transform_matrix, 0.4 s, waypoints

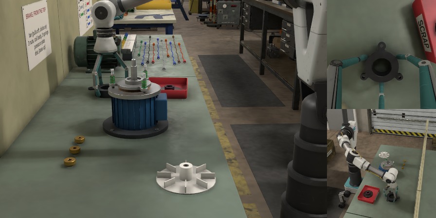R 623 -510 18, 0 0 -100, -52 86 0, 102, tips 0 -56 199, 51 29 200, -50 29 200. Base. Camera 429 1027 466, -1 -95 -32, -100 1 -1
matrix: -0.856 -0.516 0.000 0.623 -0.516 0.856 0.001 -0.510 0.000 0.000 -1.000 0.018; gripper: 0.102; thumb: 0.000 -0.056 0.199; index: 0.051 0.029 0.200; middle: -0.050 0.029 0.200
base: 0.000 0.000 0.000

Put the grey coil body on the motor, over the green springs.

matrix: -0.857 -0.516 0.000 0.623 -0.516 0.857 0.000 -0.509 0.000 0.000 -1.000 0.019; gripper: 0.078; thumb: 0.000 -0.007 0.188; index: -0.008 -0.005 0.183; middle: 0.009 -0.005 0.182
